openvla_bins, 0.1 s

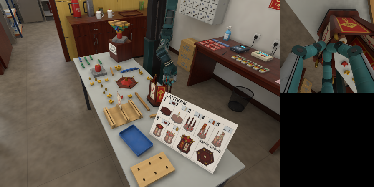R 208 -74 1236, 1 77 63, -85 -33 41, 2, tips 0 -13 154, 7 4 149, -6 4 148. Base. Camera 896, 2 -78 -62

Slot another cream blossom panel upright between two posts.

128 123 124 128 128 128 7 128 127 128 128 128 128 127 128 128 128 128 128
